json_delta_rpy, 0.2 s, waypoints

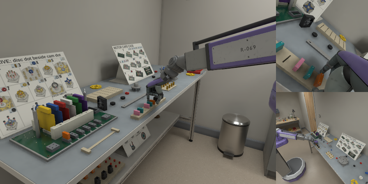R 562 -400 35, 0 0 -100, 98 -21 0, 19, tips 15 21 122, 15 73 123, 6 36 86, -8 31 78, -18 32 70. Base. Camera 336 520 394, 30 -90 -32, -95 -32 2

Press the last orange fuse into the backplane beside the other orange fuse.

{"arm": {"position": {"x": 0.4, "y": 0.4, "z": -2.1}, "grip": 0.11, "thumb": {"thumb_x": -0.1, "thumb_y": 5.2, "thumb_z": 0.0}, "index": {"index_x": 0.0, "index_y": -7.4, "index_z": 0.0}, "middle": {"middle_x": 0.0, "middle_y": 0.1, "middle_z": 0.2}, "ring": {"ring_x": -0.2, "ring_y": -0.3, "ring_z": -0.8}, "little": {"little_x": 0.1, "little_y": 0.2, "little_z": 0.6}}, "base": {"forward": 0.0, "left": 0.3, "turn_left": 0.0}}
